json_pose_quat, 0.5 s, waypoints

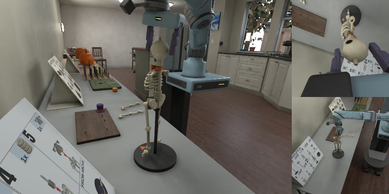R 496 -534 355, -11 -7 -99, 84 53 -13, 62. Camera 931 -744 363, -86 40 -31, 41 91 2
{"arm": {"position": [0.496, -0.534, 0.355], "rotation": [0.031, -0.482, -0.874, 0.056], "gripper": 0.062}}

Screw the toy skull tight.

{"arm": {"position": [0.521, -0.548, 0.356], "rotation": [0.002, -0.011, -0.998, 0.064]}}
